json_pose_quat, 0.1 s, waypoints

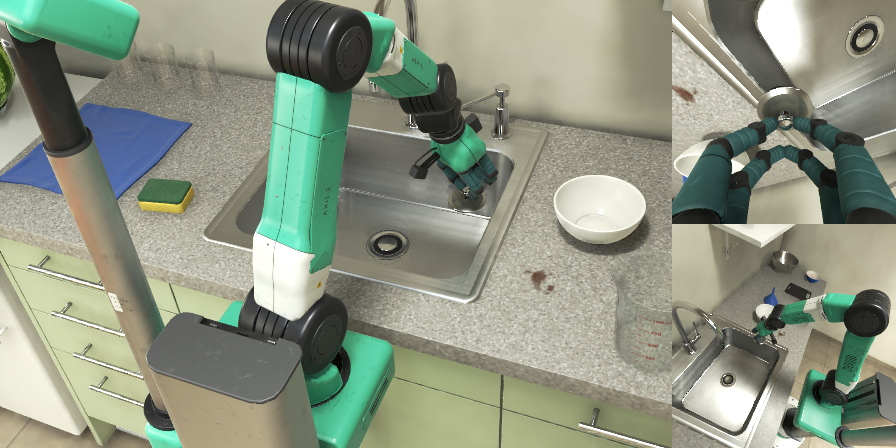R 499 -126 1005, 32 -20 -93, 54 84 0, 15, tips 18 -14 146, 18 17 146, -18 5 146, -18 -5 146. Camera -567 -456 1917, 65 38 -66, 41 -90 -11
{"arm": {"position": [0.499, -0.126, 1.005], "rotation": [0.184, 0.276, 0.942, -0.055], "gripper": 0.015, "thumb": [0.018, -0.014, 0.146], "index": [0.018, 0.017, 0.146], "middle": [-0.018, 0.005, 0.146], "ring": [-0.018, -0.005, 0.146]}}

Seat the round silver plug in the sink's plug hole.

{"arm": {"position": [0.532, -0.099, 0.976], "rotation": [0.188, 0.188, 0.963, -0.037], "gripper": 0.000, "thumb": [0.018, -0.003, 0.142], "index": [0.018, 0.001, 0.140], "middle": [-0.018, -0.009, 0.139], "ring": [-0.018, 0.010, 0.138]}}
